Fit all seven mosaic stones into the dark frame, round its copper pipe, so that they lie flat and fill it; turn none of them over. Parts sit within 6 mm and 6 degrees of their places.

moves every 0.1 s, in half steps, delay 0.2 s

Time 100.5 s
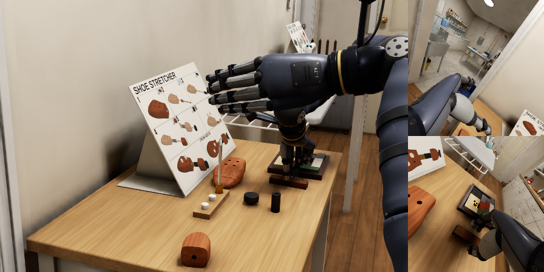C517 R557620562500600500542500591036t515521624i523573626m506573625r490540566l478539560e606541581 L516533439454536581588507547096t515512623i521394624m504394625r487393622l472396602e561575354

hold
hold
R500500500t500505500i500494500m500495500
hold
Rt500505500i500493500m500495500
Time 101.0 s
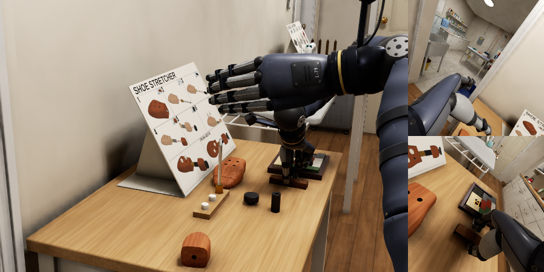C517 R557621562500600500542500591036t515521624i523573626m506572625r490540566l478539560e606541581 L516533439454536581588507547096t515512623i521394624m504394625r487393622l472396602e561575354

Rt500504500i500493500m500495500
Rt500504500i500494500m500495500
Rt500501500i500493500m500495500
Rt500499500i500499499m500494500
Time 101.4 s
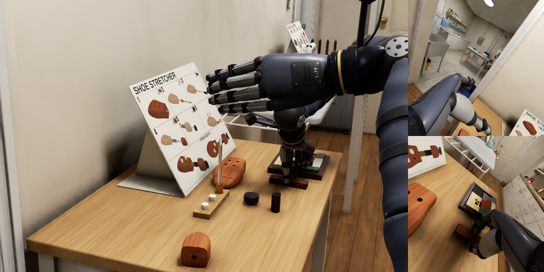C517 R557621562500600500542500591024t515527624i523565626m506567626r490540566l478539560e606541581 L516533439454536581588507547096t515512623i521394624m504394625r487393622l472396602e561575354

Rt500506499i500495499m500497499
Rt502519495i499491497m500494497r500500498l501500498
Rt503530489i498486495m500490494r500500497
Rt504531488i497485494m499488494l501500497
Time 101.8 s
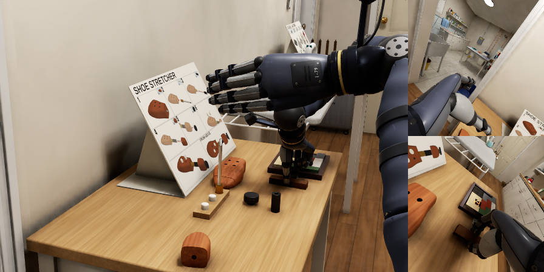C517 R557621562500600500542500591021t515526625i524562626m506562626r490540566l478539560e606541581 L516533439454536581588507547096t515512623i521394624m504394625r487393622l472396602e561575354

Rt504531489i497483494m499486494r500500497
Rt504530489r500500497l501500498
Rr500500497l500500498
Rt504530488r500500497l500500498
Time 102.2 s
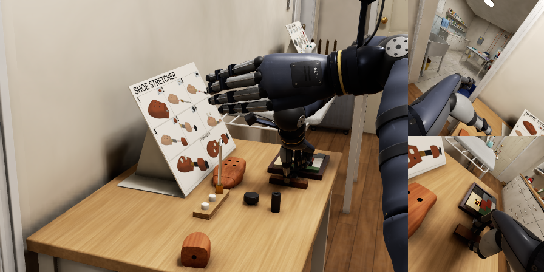C517 R557621562500600500542500591018t515529624i524562626m506562625r490540563l479539557e606541581 L516533439454536581588507547096t515512623i521394624m504394625r487393622l472396602e561575354

hold
R500492500r500501497l500501498
R500480500
R505468512503500503500
